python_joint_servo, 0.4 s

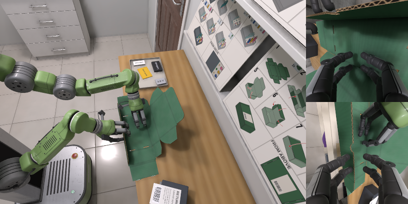R joints -24 -21 52 88 17 -98 47, 555 -49 76, 65 5 -76, 76 5 65, 31, tips 18 -24 147, 18 23 147, -18 23 147, -18 -20 147. L joints -4 31 17 54 72 -113 -37, 644 18 24, 9 -57 -81, -10 81 -58, 18, tips 18 16 146, 18 -18 147, -18 -18 146, -18 17 146. Torso joints 602. Base. Camera 585 -443 862, 15 57 -81, 98 -20 4
right.servo_j([-0.411, -0.360, 0.913, 1.539, 0.299, -1.703, 0.820])
right.gripper.move(0.031)
right.move_thumb(0.018, -0.024, 0.147)
right.move_index(0.018, 0.023, 0.147)
right.move_middle(-0.018, 0.023, 0.147)
right.move_ring(-0.018, -0.020, 0.147)
left.servo_j([-0.065, 0.545, 0.299, 0.937, 1.248, -1.972, -0.646])
left.gripper.move(0.018)
left.move_thumb(0.018, 0.016, 0.146)
left.move_index(0.018, -0.018, 0.147)
left.move_middle(-0.018, -0.018, 0.146)
left.move_ring(-0.018, 0.017, 0.146)
torso.move(0.602)
base.move(0.000, 0.000, 0.000)

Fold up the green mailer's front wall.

right.servo_j([-0.451, -0.514, 0.894, 1.701, 0.231, -1.599, 0.780])
right.gripper.move(0.030)
right.move_thumb(0.018, -0.023, 0.147)
right.move_ring(-0.018, -0.023, 0.147)
left.servo_j([-0.063, 0.550, 0.274, 0.919, 1.234, -1.950, -0.673])
left.gripper.move(0.040)
left.move_thumb(0.017, 0.039, 0.150)
left.move_ring(-0.018, 0.037, 0.150)
torso.move(0.601)
